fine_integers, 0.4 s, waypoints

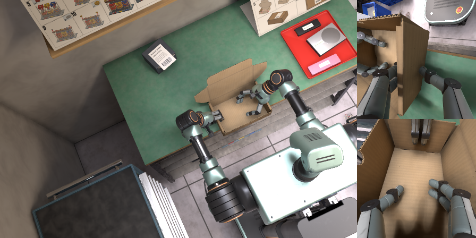R 449 -37 842, 1 68 -73, 99 10 11, 51, tips 0 -35 145, 12 33 147, -12 32 147. L 447 103 854, 1 -53 -85, -3 85 -53, 10, tips 0 13 142, 12 -14 145, -12 -15 145. Base. Camera -19 261 2571, 30 0 -95, -41 -90 -13
44869,-3732,84246,-16726,-19278,-7712,5064,0,-3508,14526,1152,3288,14653,-1151,3244,14659,44698,10273,85440,-452,30150,-8593,1048,0,1264,14242,1152,-1449,14453,-1152,-1539,14490,0,0,0

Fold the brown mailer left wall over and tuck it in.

44771,-3784,83451,-16739,-19232,-7539,5891,0,-3851,14566,1152,3301,14648,-1151,4279,14858,44811,10438,85642,-468,29815,-9802,0,0,-836,13242,1152,351,13753,-1151,89,13850,10,7,2
